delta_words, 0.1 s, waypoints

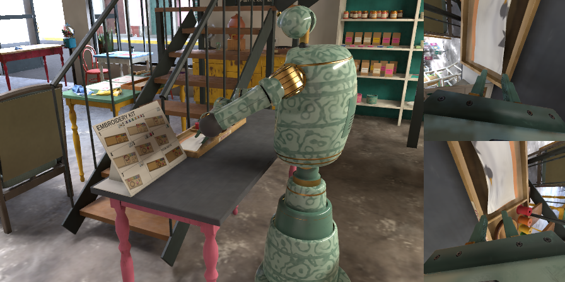R 30 597 1850, -52 81 27, -72 -58 37, 32. L -64 597 1661, -53 81 26, 72 59 -37, 32. Base. Camera 1520, -1 35 94, 100 2 0

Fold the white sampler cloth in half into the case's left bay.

R right 28 up 25 near 15 tipnear 3 tipright 5 open 22 L right 30 up 25 near 15 tipnear 3 tipright 5 open 22 B500500500
